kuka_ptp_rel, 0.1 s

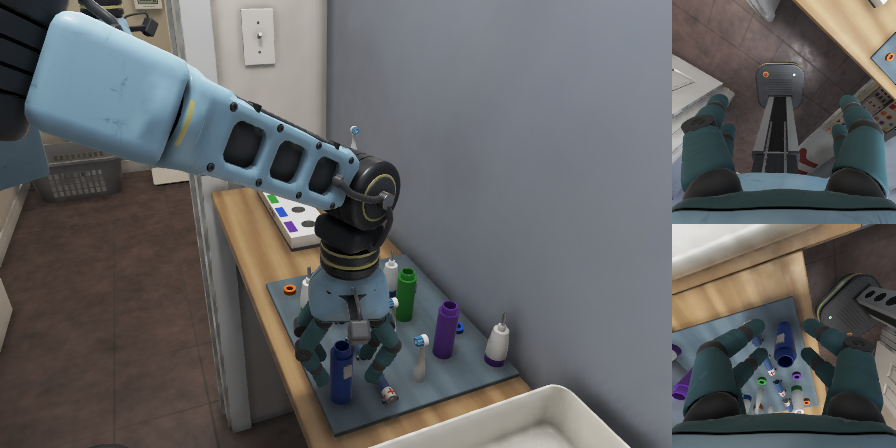R joints 64 131 -95 120 93 -60 -142, 177 -548 88, 0 0 -100, -64 77 0, 38, tips 19 -27 131, 19 27 131, -19 28 131, -19 -28 131. L joints 101 11 -79 115 -74 97 16, 283 -36 278, 0 0 -100, 0 -100 0, 112, tips 19 66 131, 19 -66 131, -19 -66 131, -19 66 131. Torso joints 765. Base. Camera -175 -763 494, 73 48 -48, 56 -83 2

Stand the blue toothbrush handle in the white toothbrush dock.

R: PTP_REL {A1 -0.01, A2 -0.04, A3 0.00, A4 -0.05, A5 0.02, A6 0.00, A7 -0.02}
L: PTP_REL {A1 0.00, A2 -0.04, A3 -0.01, A4 -0.06, A5 -0.01, A6 0.00, A7 -0.02}
